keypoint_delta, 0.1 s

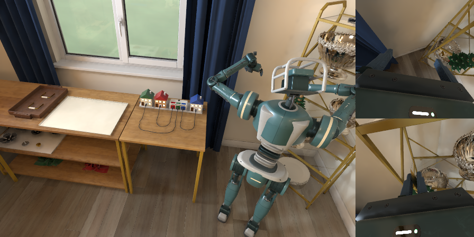R 970 801 1386, 58 45 67, 76 0 -65, 12. L 624 753 1538, 45 73 51, 77 -2 -64, 110. Base. Camera 1147, 3 63 78, 100 -4 0

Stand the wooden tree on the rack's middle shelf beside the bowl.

R515518507522454505504454520 L500500500 B500500500
